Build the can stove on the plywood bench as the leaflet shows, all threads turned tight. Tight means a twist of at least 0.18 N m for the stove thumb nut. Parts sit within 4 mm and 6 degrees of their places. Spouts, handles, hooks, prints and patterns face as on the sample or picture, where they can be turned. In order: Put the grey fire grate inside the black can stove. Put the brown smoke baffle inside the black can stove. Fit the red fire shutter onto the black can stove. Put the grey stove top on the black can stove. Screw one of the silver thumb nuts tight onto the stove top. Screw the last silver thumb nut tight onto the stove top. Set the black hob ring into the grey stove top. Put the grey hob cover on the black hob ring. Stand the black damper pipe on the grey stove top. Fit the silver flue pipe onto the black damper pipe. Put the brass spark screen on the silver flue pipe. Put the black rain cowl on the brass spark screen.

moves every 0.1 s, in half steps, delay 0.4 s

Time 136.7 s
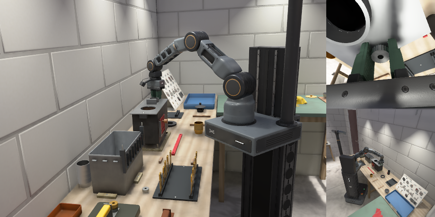C515 R485598665499600501427499568025e539514608

R500498500500602500510
R500498500500578500509
R500500500500548500500
R500500500500510500500
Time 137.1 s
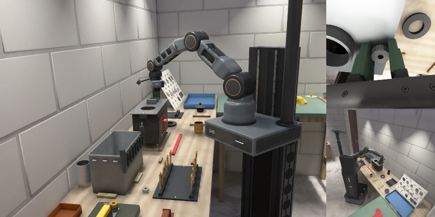C515 R485598665499600501495499600025e539514608

R500500500500472500500
R500500500500434500500
R501500498500408500500
R501500498500398500500
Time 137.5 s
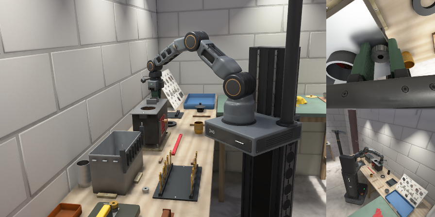C515 R485598665499600501550500586025e539514608

R500500500500396500500
R500500500500394500500
R500500500500394500500
R500500500500396500500
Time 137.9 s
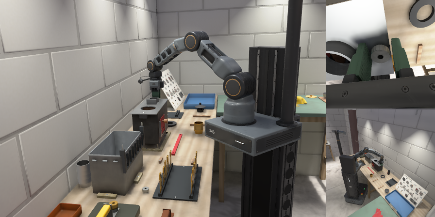C515 R485598665499600501511499599034e539514608

R500500500500396500500
R500500500500394500500
R500500500500394500500
R500500500500396500500
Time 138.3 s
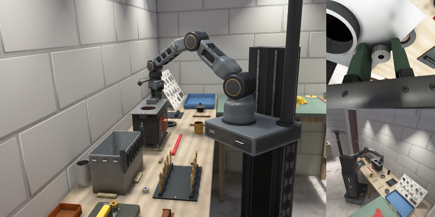C515 R485598665499600501438499579034e539514608

R500500500500394500500
R500500500500394500500
R500500500500396500500
R500500500500396500500
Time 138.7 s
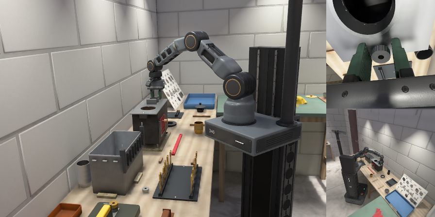C515 R485598665499600501401499513034e539514608

R500498500500394500500
R500498500500394500500
R500500500500394500500
R500500500500396500500
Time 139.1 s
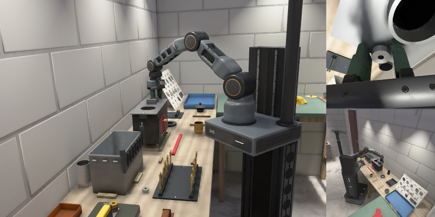C515 R485598665499600500420500440034e539514608

R500500500502394501500
R501500498502396501500
R501500498501396498500
R500500500501394498500
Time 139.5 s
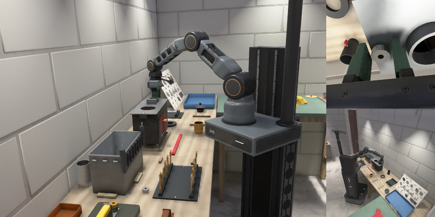C515 R485598665499600500486500401034e539515608

R500500500500398500482
R500500500500422500500
R500500500500448500500
R500500500500474500500
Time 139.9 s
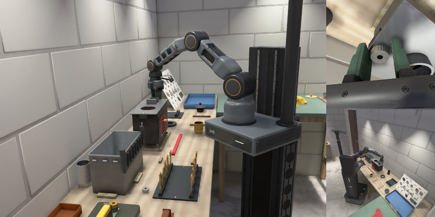C515 R485598665500600501560501420034e539514608

R500500500
hold
hold
hold
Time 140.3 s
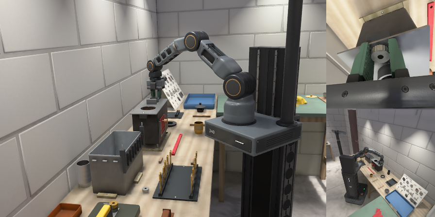C515 R485598665500600501594501467025e539514608

hold
R500500500500516500500
R500500500500538500500
R500502500500566500500
R500502500500588500500
R500500500500600500500
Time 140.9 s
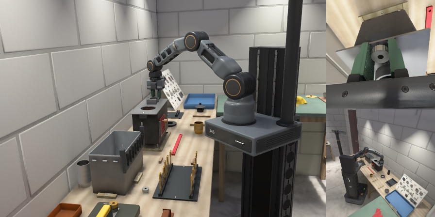C515 R485598665500600501595501470025e539514608

R500500500500602500500
R500500500499602502500
R500500500499602502500
R500500500500602500500
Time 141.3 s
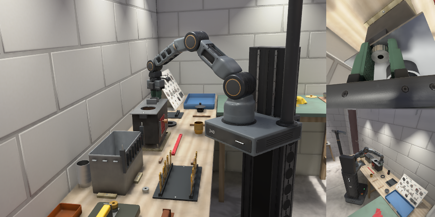C515 R485598665500600501573501432025e539515608

R500500500500602500500
R500500500500602500500
R500500500500602500500
R500500500500604500500
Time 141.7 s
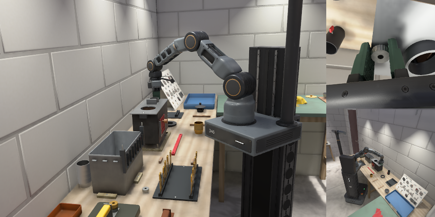C515 R485598665499600501506501400025e539515608

R500500500500484500500
hold
hold
hold
